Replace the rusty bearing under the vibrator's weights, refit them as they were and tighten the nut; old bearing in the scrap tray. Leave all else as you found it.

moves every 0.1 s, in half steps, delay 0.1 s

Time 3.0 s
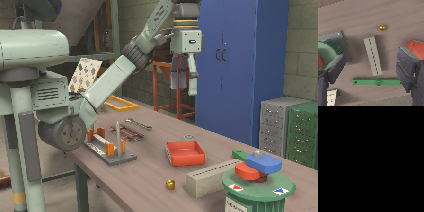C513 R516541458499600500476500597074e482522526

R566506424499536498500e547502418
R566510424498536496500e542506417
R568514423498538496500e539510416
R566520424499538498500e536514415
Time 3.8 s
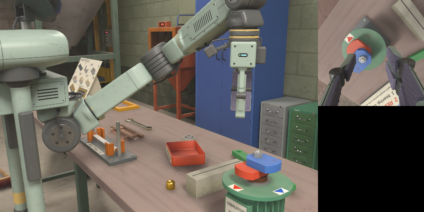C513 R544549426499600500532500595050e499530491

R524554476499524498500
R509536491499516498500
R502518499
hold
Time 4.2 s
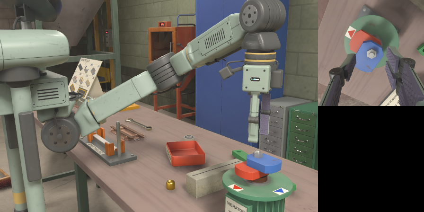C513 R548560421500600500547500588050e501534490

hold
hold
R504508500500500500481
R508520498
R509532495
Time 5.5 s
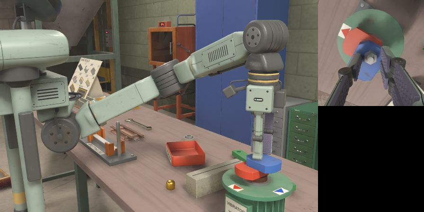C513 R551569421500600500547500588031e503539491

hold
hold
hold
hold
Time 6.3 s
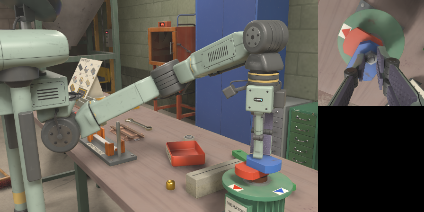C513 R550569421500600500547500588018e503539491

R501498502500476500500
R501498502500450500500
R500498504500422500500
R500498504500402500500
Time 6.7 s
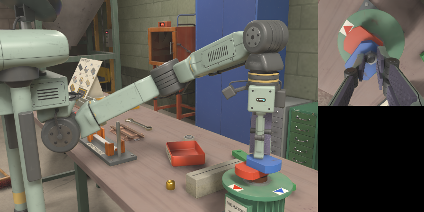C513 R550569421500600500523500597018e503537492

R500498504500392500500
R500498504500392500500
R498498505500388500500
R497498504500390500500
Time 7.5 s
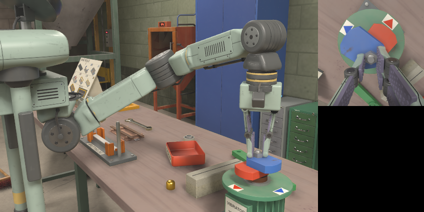C513 R550569422500600500401500516018e499532493

R496498502500392500500e503504501
R496498500500390500500
R496498500500392500500e503502501
R497498499500392500500
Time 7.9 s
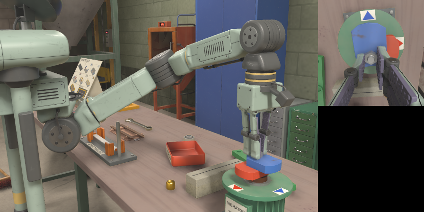C513 R549569422500600500421500439018e500532494

R497498499500390500500e502502499
R497498499500392500500e502504499
R499498498500390500500
R499498498500390500500e498496496
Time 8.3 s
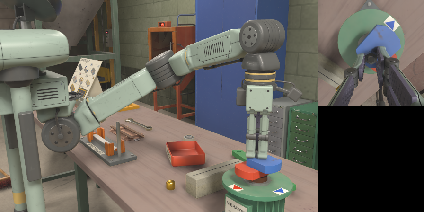C513 R549569421500600500493500400018e500531493

R499498498500394500500e501502497
R499498498500392500500
R502498499500390500500e501502497
R502498499500388500500
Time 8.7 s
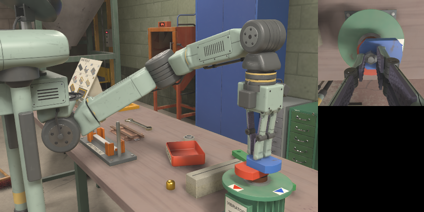C513 R549569421500600500567500426018e500532492

R502498499500388500500e496494497
R502498499500392500500
R503498501500416500500
R501498502500438500511
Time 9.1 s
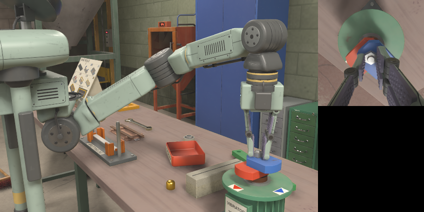C513 R550569420500600500600500497018e499529491

R501498502500464500500
hold
hold
hold
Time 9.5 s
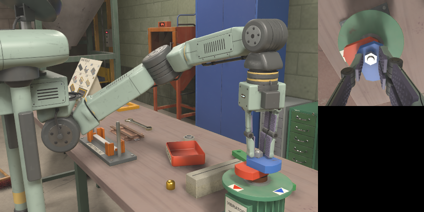C513 R550568421500600500598500519029e498529491

hold
hold
R499500498
hold
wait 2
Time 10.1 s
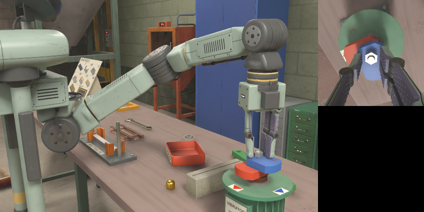C513 R550568420500600500598500519029e498529491

R500500500500522500500
R500500500500548500500
R500502500500576500500
R500502500500596500500
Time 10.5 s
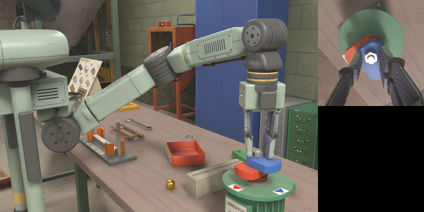C513 R550568420500600500599500485029e499530491

R500500500500606500500
R500500500500606500500
R499500503500606500500
R498500501500606500500
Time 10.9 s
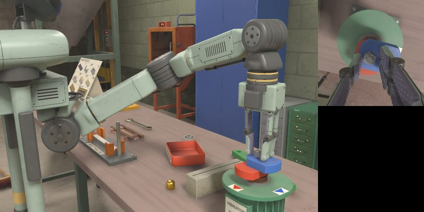C513 R550568420500600500558500418029e501534492

R500500500500606500500
R500502500500608500500
R501500502500608500500
R501500502500608500500
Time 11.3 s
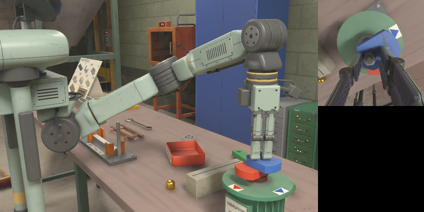C513 R550569421500600500481500402029e503537492

R500500500500608500500
R500502500500606500500
R500500500500608500500
R500500500500606500500
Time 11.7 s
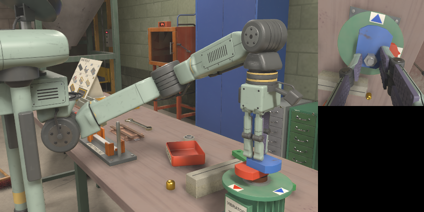C513 R550569421500600500416500446029e504540491

R500500500500608500500
R500500500500606500500
R500500500500606500500
R498500501500606500500e498498501
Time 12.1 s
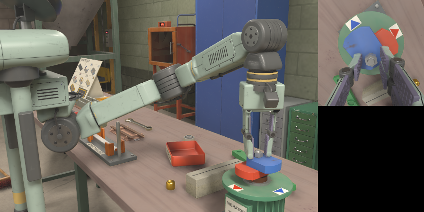C513 R550568421500600500403500524029e505542491

R498500501500606500500
R501500502500606500500
R500500500500606500500
R500500500500608500500e499496503
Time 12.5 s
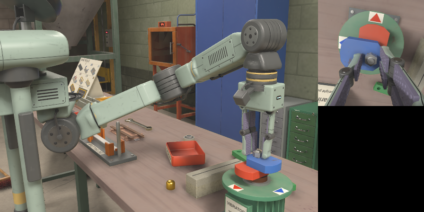C513 R550569421500600500451500587029e505543491

R500500500500606500500e496488505
R501500502500604500500
R501500502500584500500
R500500500500560500500
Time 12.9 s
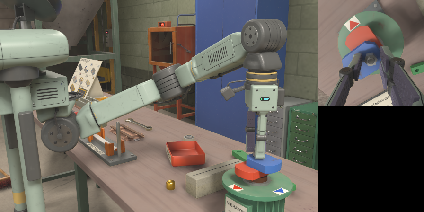C513 R550569421500600500522500597029e505542491

R499500498500532500500
R499500498500510500500
hold
R500500500500500500483
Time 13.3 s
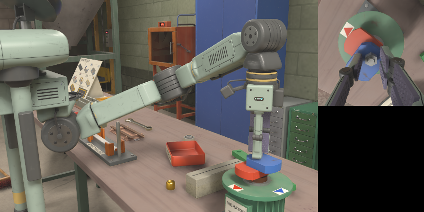C513 R550569421500600500537500593029e505543491

hold
hold
hold
R500500500
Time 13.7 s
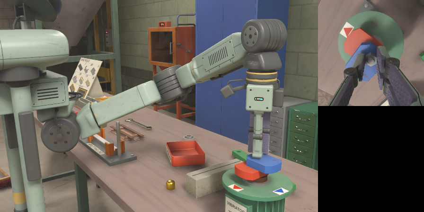C513 R550569421500600500536500593019e505543491

hold
hold
R500500500500500500490
R500500500500496500500
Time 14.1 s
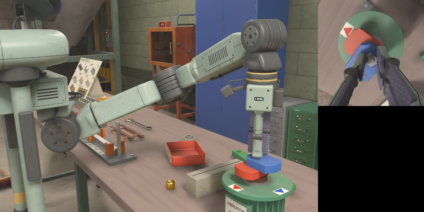C513 R550569421500600500536500593018e505543491

R500500500500476500500
R500500500500454500500
R500500500500426500500
R500500500500404500500
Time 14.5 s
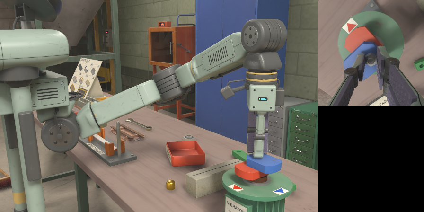C513 R550569421500600500502500600018e505542491

R500500500500396500500
R500500500500394500500
R500500500500392500500
R500500500500394500500
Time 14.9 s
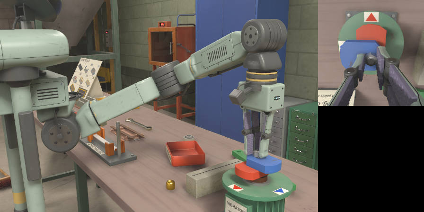C513 R550568421500600500430500571018e503539492

R500500500500394500500
R500500500500394500500
R501500502500394500500
R499500503500394500500
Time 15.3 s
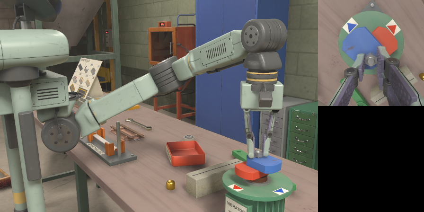C513 R550568421500600500400500499018e502536492

R498500501500394500500
R498500501500394500500
R498500501500394500500
R498500501500394500500
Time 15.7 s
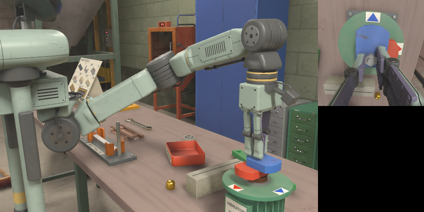C513 R550568421500600500432500427018e500532492

R498500501500392500500e498500501
R498500501500394500500
R498500501500394500500e501502502
R498500501500394500500e503504501
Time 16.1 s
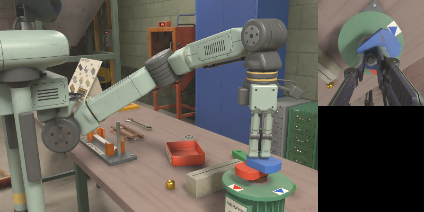C513 R550568421500600500507500400018e499531492

R498500501500396500500
R498500501500392500500e503504501
R498500501500392500500
R498500501500396500500e498498501
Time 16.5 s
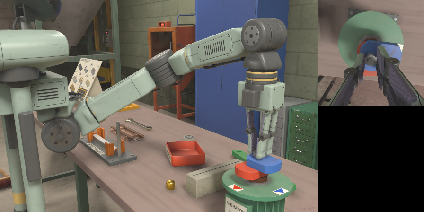C513 R550568421500600500577500436018e499531492

R498500501500394500500e503506501
R500500500500396500500
R500500500500418500500
R500500500500438500511
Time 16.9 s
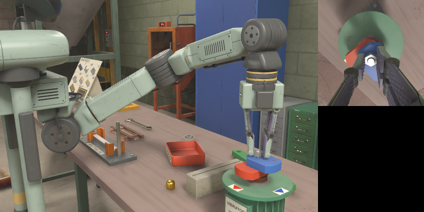C513 R550568421500600500600500504018e499531492

R500500500500468500500
R500500500500490500500
hold
hold
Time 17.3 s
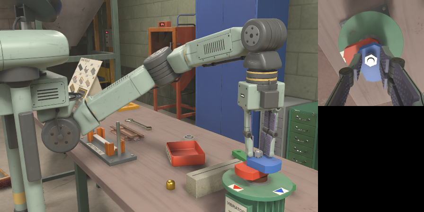C513 R550568421500600500598500519029e499530492

hold
R500500500500524500500
R500500500500550500500
R500500500500576500500
R500500500500596500500
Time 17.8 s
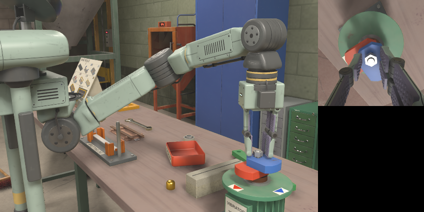C513 R550568421500600500599500484029e499532492

R499500498500606500500
R500500500500608500500
R500500500500606500500
R500502500500608500500
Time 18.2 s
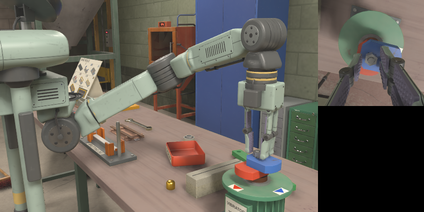C513 R550568421500600500558500418029e501535492

R500500500500610500500
R500500500500606500500
R500500500500608500500
R500500500500606500500
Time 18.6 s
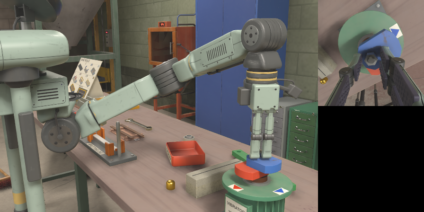C513 R550568421500600500479500402029e503538492

R500500500500608500500e510520497
R500500500500608500500
R500502500500608500500
R500500500500610500500
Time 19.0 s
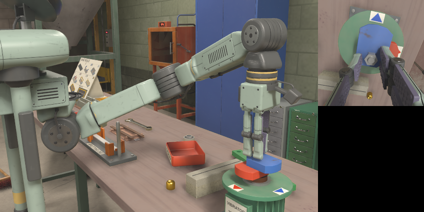C513 R550568421500600500414500449029e505542491

R500500500500606500500
R500500500500606500500e496492502
R500500500500606500500
R500498500500608500500
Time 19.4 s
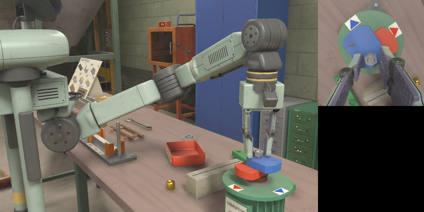C513 R550568421500600500404500527029e505542491

R500500500500608500500
R500502500500606500500e497498504
R500500500500606500500e495490503
R500498500500606500500
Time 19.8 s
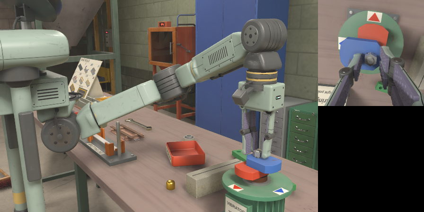C513 R550568421500600500455500589029e504542491

R500500500500606500500
R500502500500604500500
R500500500500586500500
R500500500500562500500e498496501
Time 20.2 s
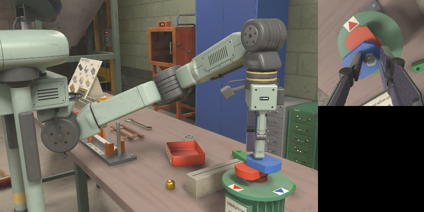C513 R550568421500600500526500596029e505543491

R500500500500534500500
R500500500
hold
R500500500500498500483
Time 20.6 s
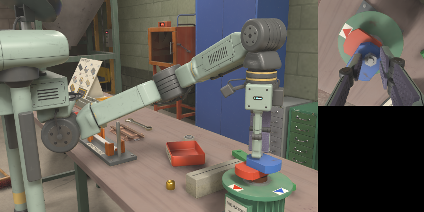C513 R550568421500600500541500591029e505543491

R500500500
R500500500500500500500
hold
hold
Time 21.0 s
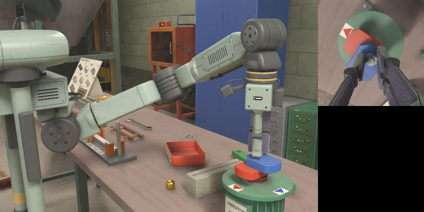C513 R550568421500600500540500591019e505543491

hold
hold
R500500500500500500490
R500500500500496500500
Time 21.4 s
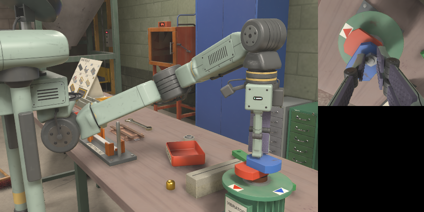C513 R550568421500600500540500592018e505543491

R500500500500478500500
R500500500500454500500
R500500500500426500500
R500500500500404500500
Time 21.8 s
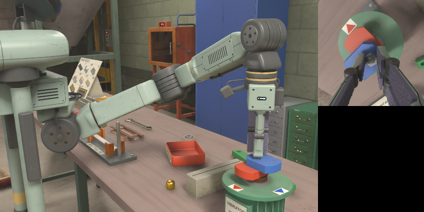C513 R550568421500600500507500600018e504541491

R501500502500394500500
R501500502500394500500
R501500502500392500500
R501500502500392500500
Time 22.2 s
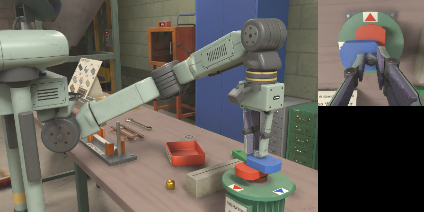C513 R550568421500600500433500574018e503539492

R501500502500392500500
R501500502500392500500
R501500502500392500500
R499500503500392500500
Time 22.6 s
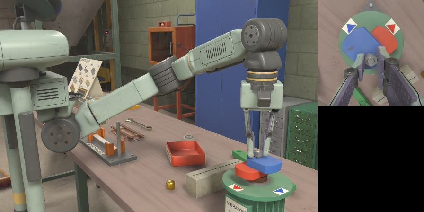C513 R550568421500600500400500502018e502535492

R499500503500392500500
R499500503500392500500
R499500503500394500500
R499500503500392500500e496494502
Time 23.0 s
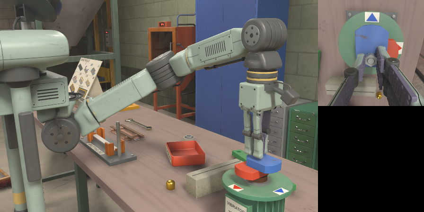C513 R550568421500600500431500428018e500532492

R498500501500392500500
R498500501500390500500e498496501
R498500501500394500500e504506503
R498500501500392500500
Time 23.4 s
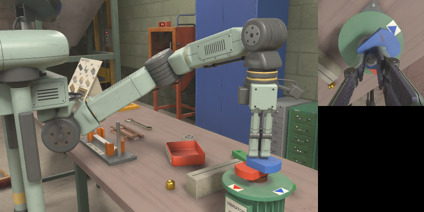C513 R550568421500600500505500400018e500532492

R498500501500392500500e496494502
R498500501500394500500e503504501
R498500501500392500500
R498500501500394500500e500500500
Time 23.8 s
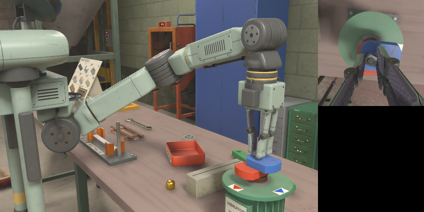C513 R550568421500600500576500435018e499531492

R498500501500392500500e503504501
R498500501500396500500
R500500500500416500500
R500500500500438500511
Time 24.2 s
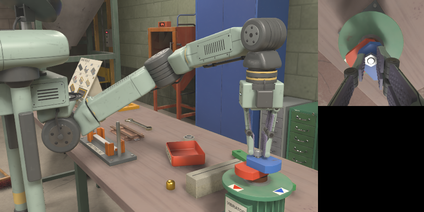C513 R550568421500600500600500504018e499530492

R500500500500466500500
hold
hold
hold
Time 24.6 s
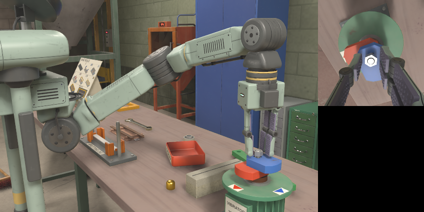C513 R550568421500600500598500519029e498529492

hold
R500500500500530500500
R500500500500564500500
R500500500500588500500
R500500500500602500500
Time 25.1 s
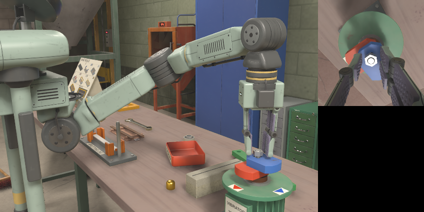C513 R550568421500600500597500478029e499531492

R500500500500606500500
R500502500500610500500
R500502500500610500500
R500500500502610499500
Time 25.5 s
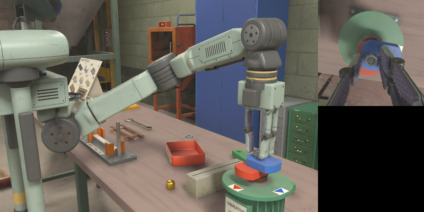C513 R550568421500600500550500414029e501535492

R500500500500610500500
R500500500500610500500
R500500500500608500500
R500500500500610500500
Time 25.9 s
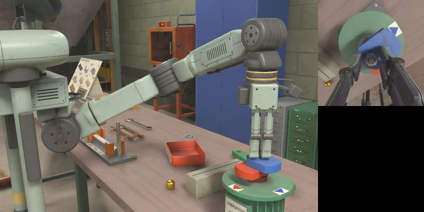C513 R550568421500600500470500405029e503538492

R500500500500608500500
R500502500500608500500
R499500498500608500500
R500500500500608500500
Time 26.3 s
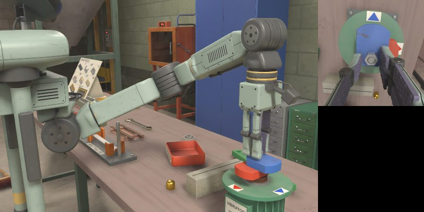C513 R550568421500600500410500457029e504541491

R500500500500610500500
R500500500500610500500e500498500
R500500500500608500500
R500500500500608500500
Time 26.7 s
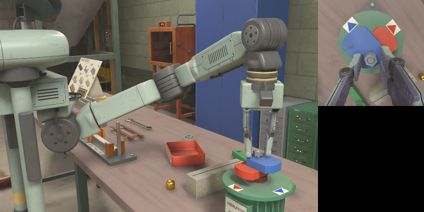C513 R550568421500600500407500537029e504542491

R500502500500596500500
R500500500500576500500
R500500500500542500500
R500500500500514500500
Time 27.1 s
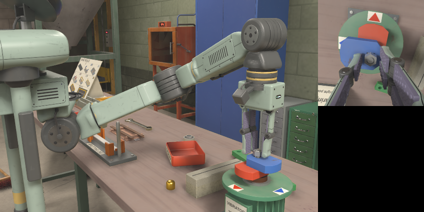C513 R550568421500600500440500580029e505543491

hold
R500500500500500500471
hold
hold
